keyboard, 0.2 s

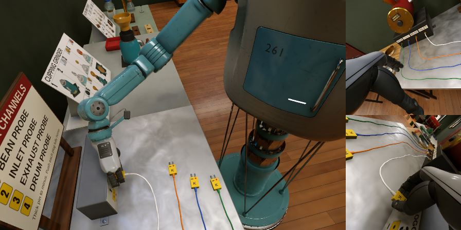R -216 546 283, -4 100 -2, 29 -1 -96, 19, tips 19 30 124, 21 64 126, 5 63 125. L 207 355 34, 0 100 0, 69 0 72, 96, tips 15 12 123, 21 -106 124, 4 -106 125. Base. Camera 600, -6 72 69, 100 9 0

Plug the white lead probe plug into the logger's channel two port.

R> d7 w1 e3 x15 thumb -1 0 0
